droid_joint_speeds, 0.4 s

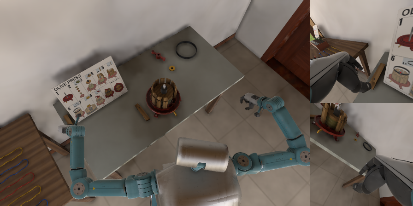R joints 99 99 -64 116 98 -69 4, 460 -440 945, 0 1 -100, 96 27 0, 19, tips 15 23 124, 15 71 126, 6 44 74. L joints 40 81 -15 93 44 -77 99, 553 635 874, 42 -5 -91, -10 -100 0, 30, tips 15 -16 124, 15 -79 126, 6 -44 74. Torso joints 146. Base. Camera 33 221 2107, 42 -10 -90, -20 -98 1

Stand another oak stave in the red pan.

[0.00, 0.00, 0.00, 0.00, 0.00, 0.00, 0.00, 0.80, 0.000, 0.000, 0.000, 0.000, 0.000, 0.000, 0.000, 0.000, 0.000, 0.56, -0.66, -0.27, -0.52, -0.79, -0.44, 0.31, 0.69, 0.000, 0.000, 0.000, 0.000, 0.000, 0.000, 0.000, 0.000, 0.000, 0.001, 0.000, 0.000, 0.000]
